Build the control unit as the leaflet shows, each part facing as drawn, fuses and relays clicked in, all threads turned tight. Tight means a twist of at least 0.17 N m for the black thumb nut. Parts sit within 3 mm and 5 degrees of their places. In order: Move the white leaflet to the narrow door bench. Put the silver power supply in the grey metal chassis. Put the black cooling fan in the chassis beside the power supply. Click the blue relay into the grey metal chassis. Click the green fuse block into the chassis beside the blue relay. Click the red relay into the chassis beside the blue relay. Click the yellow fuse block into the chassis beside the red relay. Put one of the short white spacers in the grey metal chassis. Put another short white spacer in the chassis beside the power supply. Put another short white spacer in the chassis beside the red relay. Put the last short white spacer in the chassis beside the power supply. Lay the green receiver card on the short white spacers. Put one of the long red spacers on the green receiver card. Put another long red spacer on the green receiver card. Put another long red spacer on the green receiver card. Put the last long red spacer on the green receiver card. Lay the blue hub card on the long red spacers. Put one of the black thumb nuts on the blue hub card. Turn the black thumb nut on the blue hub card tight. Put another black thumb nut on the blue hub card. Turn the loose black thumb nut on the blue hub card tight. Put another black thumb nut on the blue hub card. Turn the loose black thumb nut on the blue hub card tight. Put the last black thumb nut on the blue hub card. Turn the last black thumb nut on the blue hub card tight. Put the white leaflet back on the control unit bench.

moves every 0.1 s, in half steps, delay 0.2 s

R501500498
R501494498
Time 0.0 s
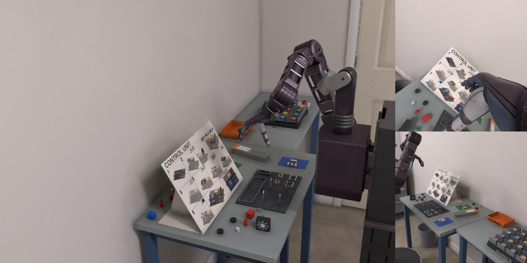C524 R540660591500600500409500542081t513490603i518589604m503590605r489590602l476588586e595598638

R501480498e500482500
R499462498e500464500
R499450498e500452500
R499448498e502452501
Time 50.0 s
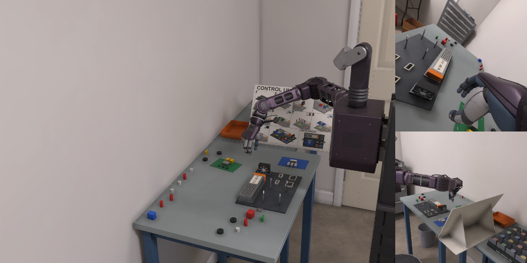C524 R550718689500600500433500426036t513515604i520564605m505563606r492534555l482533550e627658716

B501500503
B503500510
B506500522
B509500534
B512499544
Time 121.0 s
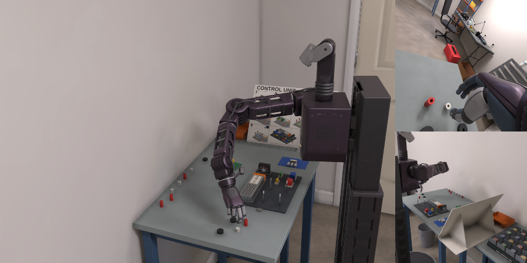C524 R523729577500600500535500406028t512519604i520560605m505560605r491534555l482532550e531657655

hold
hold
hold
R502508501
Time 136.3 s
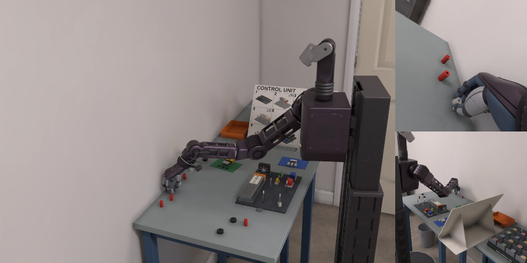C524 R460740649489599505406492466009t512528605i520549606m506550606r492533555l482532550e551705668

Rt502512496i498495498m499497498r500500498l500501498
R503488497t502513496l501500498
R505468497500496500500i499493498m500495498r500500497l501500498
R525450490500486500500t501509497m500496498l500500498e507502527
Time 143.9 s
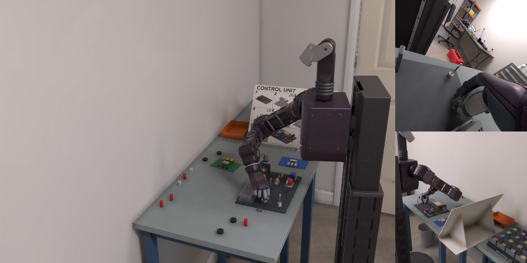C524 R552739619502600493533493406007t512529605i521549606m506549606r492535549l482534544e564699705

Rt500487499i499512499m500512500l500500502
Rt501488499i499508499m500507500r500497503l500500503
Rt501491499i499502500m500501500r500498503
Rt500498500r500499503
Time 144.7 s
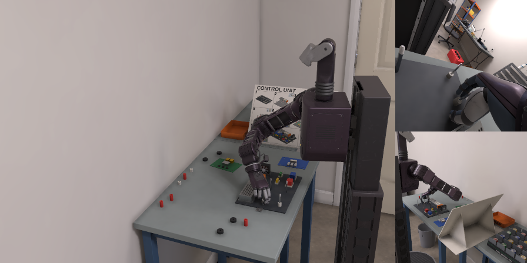C524 R552738619502600494533493406032t513515605i520559605m506560605r492533553l481534548e564699705

R501470498t499503500
R496438501500504500500t500501500
R488406505500508500500t500499500
R464404519500520500500
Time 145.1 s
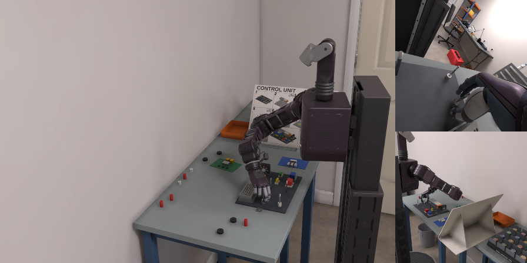C524 R552735619502600493533493406027t512520605i520559605m506560605r492533556l482533550e563698705

R425434540499536502500e496450536
R393468556499550502500
R379490564499560504500
R376502566499568504500
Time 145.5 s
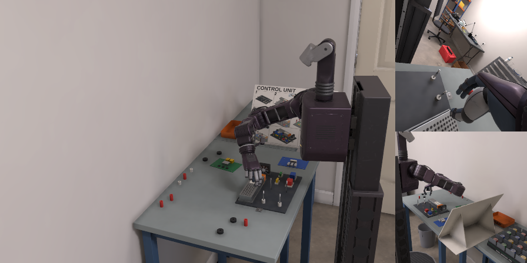C524 R542719625500600493516493402028t512519605i520559605m506560605r492533556l482533550e560689709

R379508564501572504500
R384510561501572504500
R393508556501566504500
R399506549502560507500e506550471
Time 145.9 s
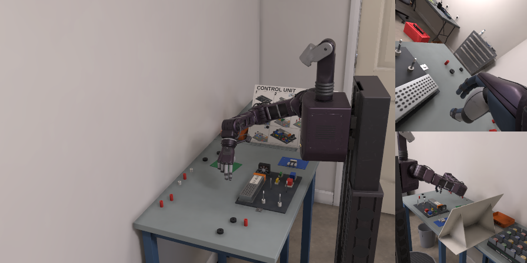C524 R517719638495600494471492405028t512519605i520559605m506560605r492533556l482533550e564686715

R393506551504562507500e506600427
R387512558503568505500e498614394
R383518563503570503500e483584389
R388522563504564501500e470546398
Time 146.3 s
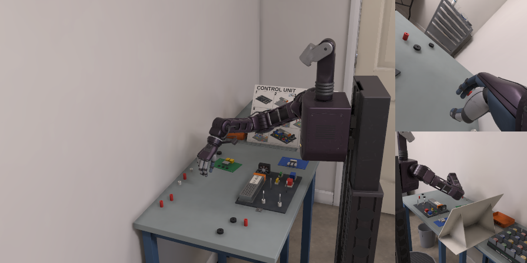C524 R496720649490599497434491425028t512519605i520559605m506560605r492533556l482533550e565695709

R403528552504552501500e466520420
R423534539504540501500e473508441
R452536524503526503500e484508458
R476534510503516503500e496510470
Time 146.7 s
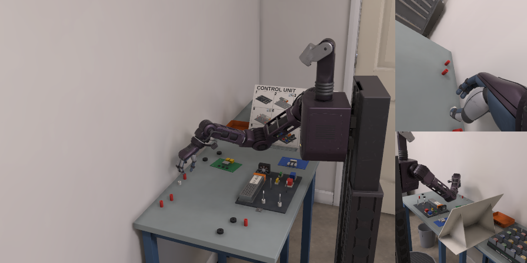C524 R475724661490599502410492457028t512519605i520560605m506560605r492533556l482533550e560706690

R494524500504508501500e503510482
R499510498
hold
hold
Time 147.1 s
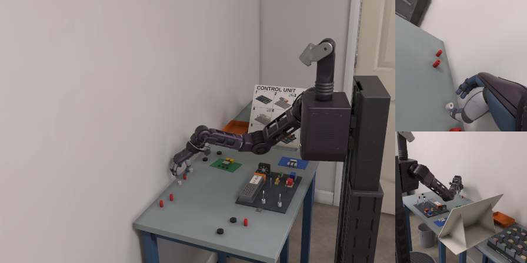C524 R470730663490599505406492466028t512519605i520559605m506560605r492533556l482533550e558707684

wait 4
R503498497
hold
hold
hold
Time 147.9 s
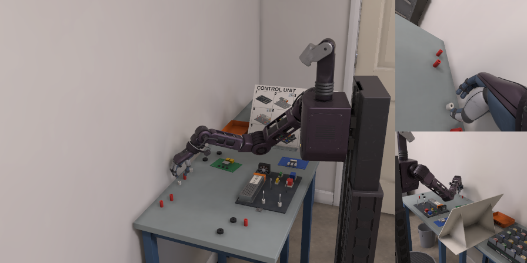C524 R470730663490599505406492466028t512519605i520559605m506560605r492533556l482533550e558707683

R496508501
R491518504
R488534505
R491542504
R495540503
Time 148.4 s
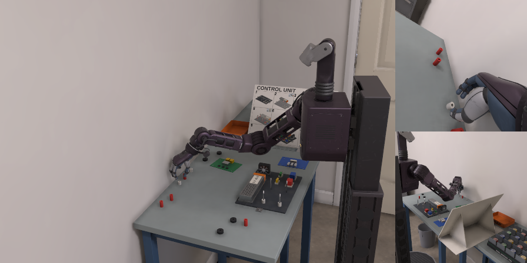C524 R468733664490599505406492466028t512519605i520559605m506560605r492533556l482533550e558707683

R500528500
R502514499
hold
hold
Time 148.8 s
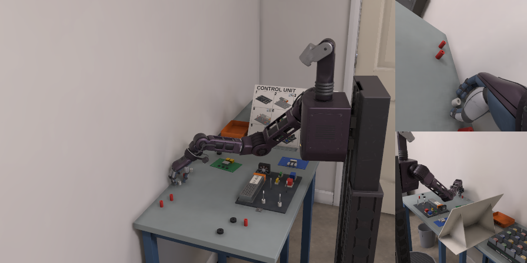C524 R467740665490599505406492466028t512519605i520559605m506560605r492533556l482533550e558708682

R501500498t500506500i500495500m500494500
hold
Ri500495500m500494500
Rt501505500i500495500m500494500
Rt501505500i500495500m500494500
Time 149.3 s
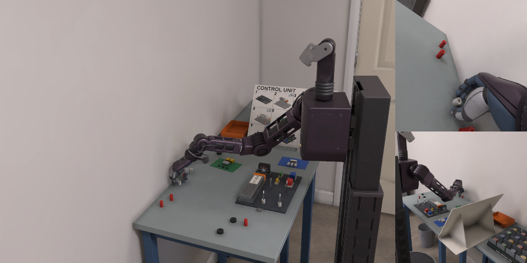C524 R468740665490599505406492466021t512522605i520556605m506555606r492533556l482533550e558708682

Rt500505500i500495500m500494500
Rt500506500i500495500m500494500
Ri500495500m500494500
Rt500503499i500499500m499498499
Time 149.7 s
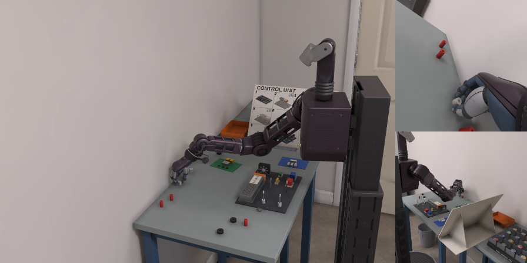C524 R467740665490599505406492466010t513527605i520550605m506549606r492533556l482533550e558708682

Rt501508497i499498498m499497497r500501499
Rt501513496i498496498m499495497r500500497l500500498
Rt501512496
R501490496499498502500l501500498
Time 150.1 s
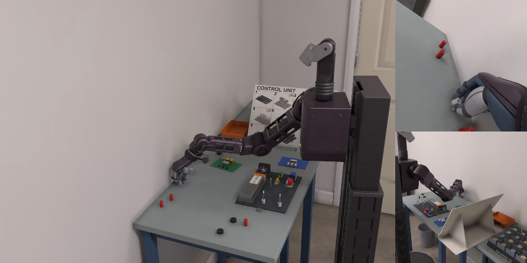C524 R467740665490599505406492466007t512528605i520549606m505546606r492533556l482533550e558708682

R503472497500494500500t500510497i499494498r500500498l501500498
R525452492500482500500t500509497r500500498
R561440483500462500500
R592444475500440500500t500508497r500500498l500500498e541500569
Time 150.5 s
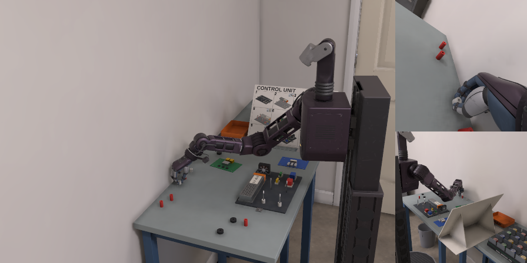C524 R468738664489599505407492465006t513529605i520550606m505546606r492533553l483533547e558708682

R612454470500426500500t500509497r500500498e545480599
R619470468500420500500r500500498l500500498e542458613
R617478468501418498500r500501498e534440605
R612482469499416498500t499510497l500501499e521430589
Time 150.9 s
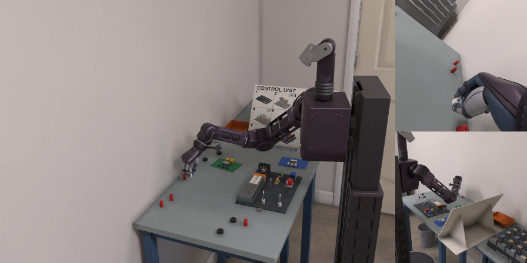C524 R483727660487599501425491435006t513529604i520549605m505546606r492533550l482533545e564707695

R608482469499414498500e513428572
R603484472499416498500e504436553
R601482474499418498500r499501499l500501499e494438538
R599484473499418498500e486438527
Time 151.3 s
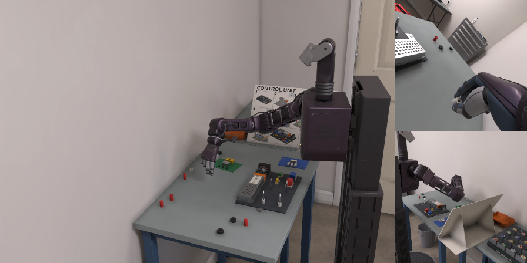C524 R505724655488599495471492404006t512529604i520549605m505546606r492534548l482534544e569694713

R597482473499416498500e478436519
R599482473501416498500e470434510
R599482471501416498500r500501499e464434503
R601482472501416498500e458434493
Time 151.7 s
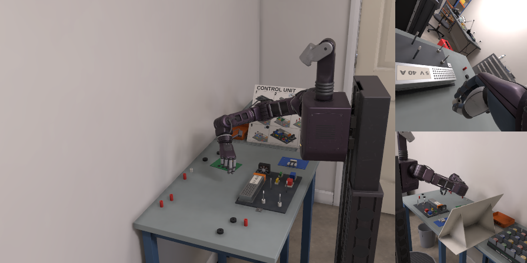C524 R524721650493599490527492404006t512529604i520549605m505546606r491535548l482535543e567682719

R602482470499416498500e451436480
R606482469501416498500e444430470
R613482467501416498500e437424458
R615484467500420500500e433428440
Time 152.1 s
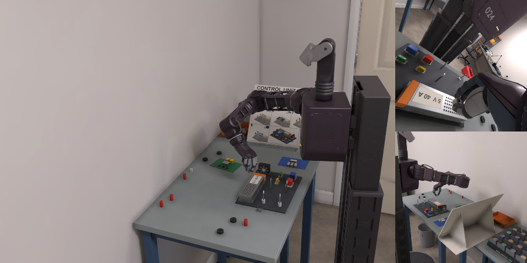C524 R544717644500599488574492433006t512529604i520549605m505546606r491536547l482535543e559670718

R617490466501424498500e429436425
R605504471501434498500e436464416
R584520475501450498500
R554532484500466500500
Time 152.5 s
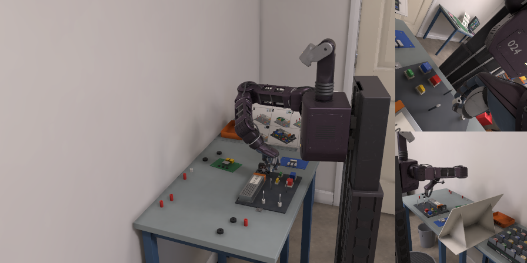C524 R566714638505599490598493481006t512529604i520549605m505546606r491536547l482535543e547656707

R527536491500482500500
R509528496
hold
hold
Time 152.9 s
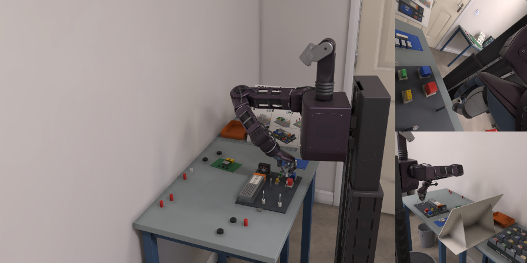C524 R579720635508599492599493507006t512529604i520549605m505546606r491536547l482535543e539658695

hold
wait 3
R501502498
R499504498501498498500t499509497r500501500
R499510498
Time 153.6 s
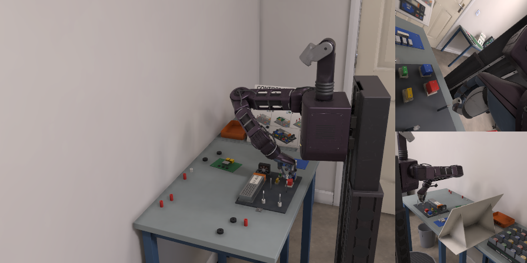C524 R579721635508599492599492508006t512529604i520549605m505546606r491536547l482535543e539659695

R499512498502500499500
R499514498
R501512498
R501510498
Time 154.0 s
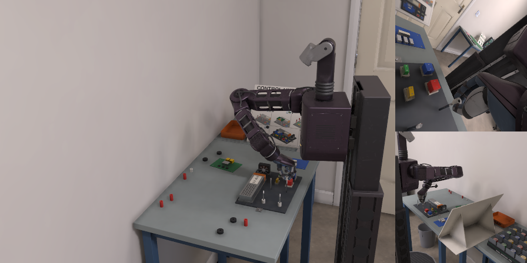C524 R578723635509599493599491508006t512528604i520548605m505546606r492536547l482535543e539660694

R501506498
hold
hold
hold
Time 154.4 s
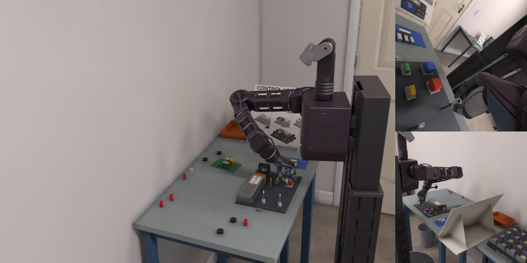C524 R578725635509599493599491508006t511528604i520548605m505546606r492536547l482535543e539662694

R501504498
R501506498
R501510498
R501514498
R501514498
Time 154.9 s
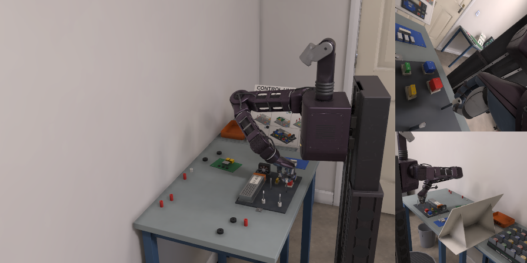C524 R578726635509599493599491508006t511528604i520548605m505546606r492536547l482535543e539662694

R501510498
hold
hold
hold
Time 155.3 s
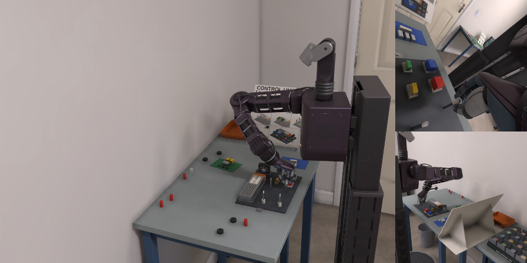C524 R578728635509599493599491508006t511529604i520548605m505546606r492536547l482535543e539664694

hold
R501504498
R501512498
R501524498
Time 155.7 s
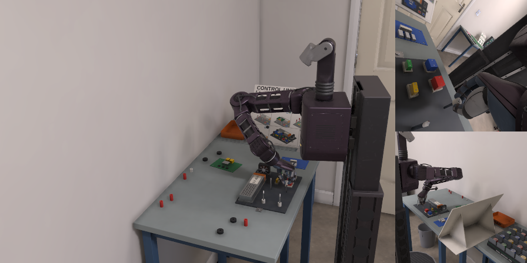C524 R579728635509599493599491508006t511529604i520548605m505546606r492536547l482535543e539664693

R501532498
R501536498
R501536498
R501528498
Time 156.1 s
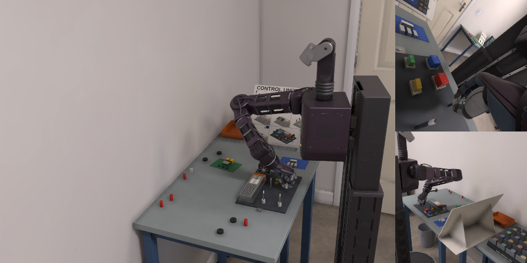C524 R579733635509599493599491508006t511528604i520548605m505546606r492536547l482535543e540667693

R501518498
R501510498
hold
Rt501509498m500495497
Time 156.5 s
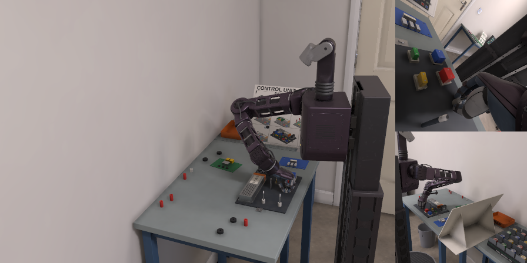C524 R579739635509599493599491508006t511528604i520548605m505546606r492536547l482535543e540671692

hold
hold
R501500498
hold
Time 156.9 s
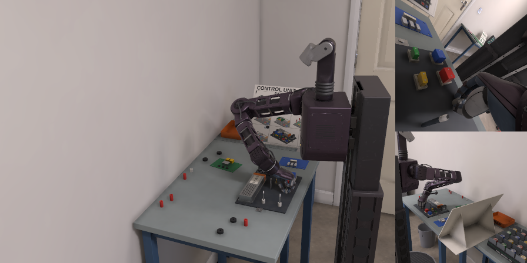C524 R579739635509599493599491508006t511529605i520548605m505546605r492536547l482535543e540671692

hold
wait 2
R501500498
hold
hold
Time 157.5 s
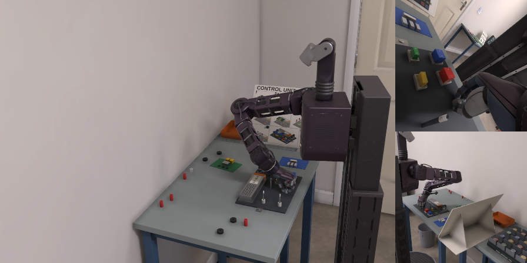C524 R579739635509599493599491508006t511528605i520548605m505546605r492536547l482535543e540671692

Rt501507498i499496498m500497498
Rt500502500i500499500m500499500
R501502498t500499500i500501500m500501500
Rt500496500i500503500m500503500
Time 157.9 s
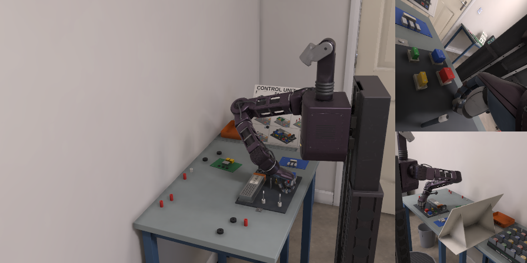C524 R579738635509599493599491508006t512528605i520548605m505546605r492536547l482535543e540671692

Rt500494500i500505500m500506500
Rt501488500i500512500m500514500r500500503l500499501
Rt501487500i500508500m500511500r500498505l500498504
Rt501488500m500506500r500497504l500499503
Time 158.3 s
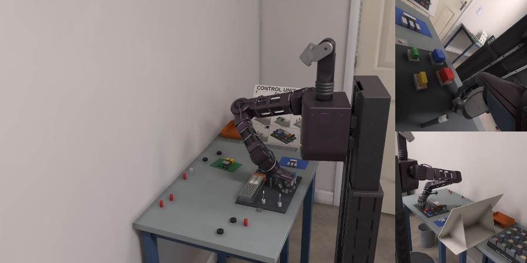C524 R579739635509599493599491508011t511527604i520552605m505550606r492536547l482535543e540671692

Rt501490500r500499504l500499502
Rr500499504l501499504
Rt501495500r500501503
Rr500500502
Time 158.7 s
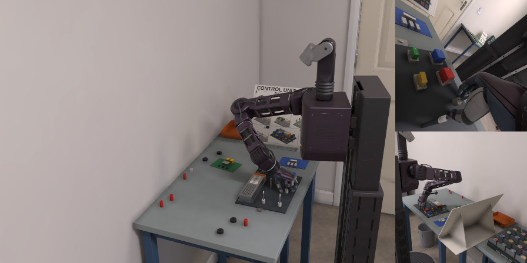C524 R579738635509599493599491508030t512517604i520560605m506560606r492534552l482533546e540671692

R499498498
R499480498t501498501
R498454499t501502501
R496420501500506500500t500505500
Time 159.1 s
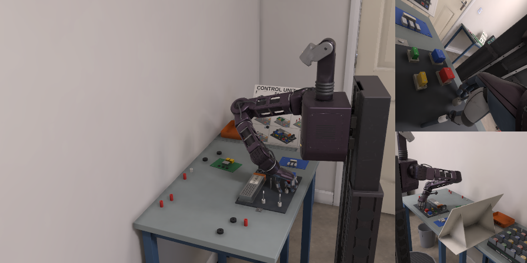C524 R579738635509599493599492508033t513514604i520560605m506560606r492534555l482532550e540671692

R485400508500514500500t500505500
R450416530500534500500t499504500
R413448551499552502500
R391480564499566502500
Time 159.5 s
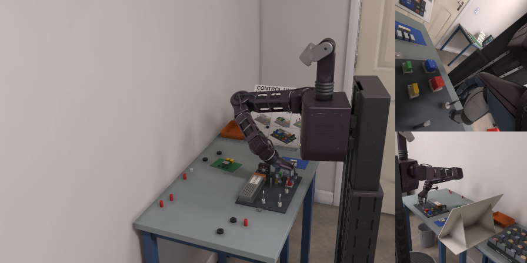C524 R577725636508599493600492504030t513517604i520560605m506560606r492534555l482532550e540662696

R384496568499574502500
R386504566499580502500
R389506563501584502500
R392506560501584502500
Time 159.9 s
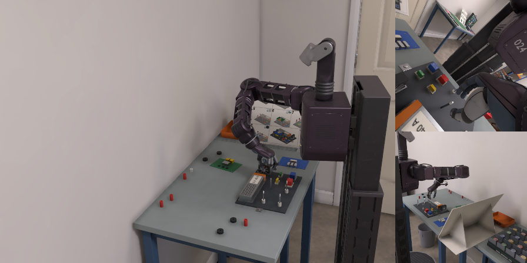C524 R558718647504599489593492463028t512519604i520560605m506560606r492534555l482532550e554655716

R395506558501584502500e543498531
R397508559501584504500e537494525
R397508559503584505500
R397508559503584503500
